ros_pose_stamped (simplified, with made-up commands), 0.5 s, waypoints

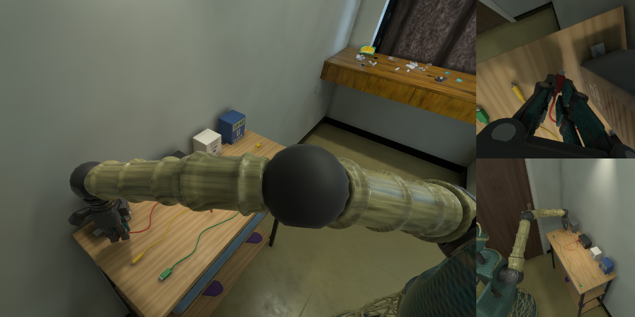R 916 -398 859, 1 -5 -100, 11 -99 5, 13. Base. Camera 668 58 1511, -15 -74 -65, -99 16 5
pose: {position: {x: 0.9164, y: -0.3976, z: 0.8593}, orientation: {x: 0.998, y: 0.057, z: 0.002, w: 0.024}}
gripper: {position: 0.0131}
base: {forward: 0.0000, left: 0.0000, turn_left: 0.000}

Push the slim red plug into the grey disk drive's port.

pose: {position: {x: 0.9001, y: -0.3967, z: 0.8622}, orientation: {x: 0.992, y: -0.128, z: -0.003, w: 0.020}}
gripper: {position: 0.0002}
